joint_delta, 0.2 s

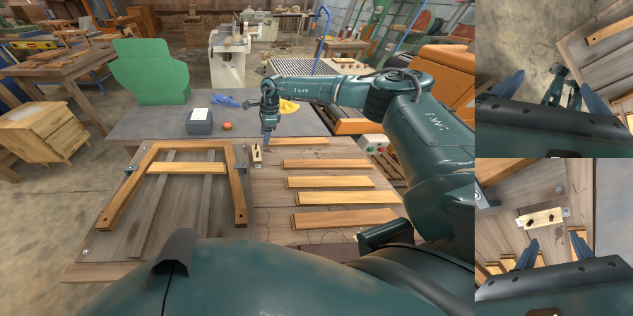R joints 94 38 -108 68 -81 77 -47, 571 -283 88, -1 0 -100, 97 -26 -1, 62. L joints 37 121 -18 136 123 -87 61, 241 359 269, 1 0 -100, 50 -87 0, 110. Torso joints 392. Base. Head -17 46. Camera 106 -23 501, 66 -20 -72, -29 -96 0

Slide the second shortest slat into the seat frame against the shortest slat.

R507531477454520495419500 L499501507497505495499500 T497 B500500500 E500500
